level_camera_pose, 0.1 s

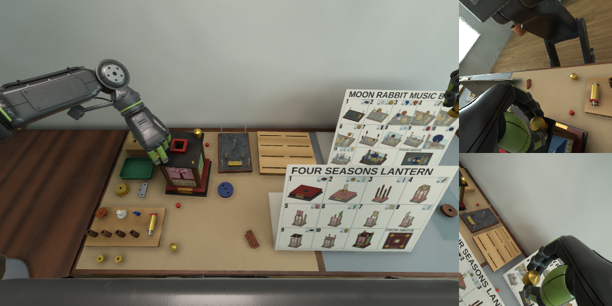R 395 225 257, 0 100 0, -40 0 92, 18, tips 15 28 124, 23 61 126, 6 61 126, -10 43 56, -22 42 51. L -207 466 314, 2 100 1, -67 1 74, 18, tips 15 -29 124, 24 -62 125, 6 -62 125, -10 -43 56, -22 -42 51. Base. Head 0 55. Camera 681, 0 82 57, 100 0 0
R599556314500600500460500592018t500500500i500500500m500500500r500500500l500500500 L448617328502600501433501574018t500500500i500500500m500500500r500500500l500500500 B500500500 E500500

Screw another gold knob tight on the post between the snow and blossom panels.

R599556314500600500460500592003t501512497i499494498m499493497l501499501 L448617328502600500475500597003t499490497i499506499m500504498r500500501l501500500 E499499
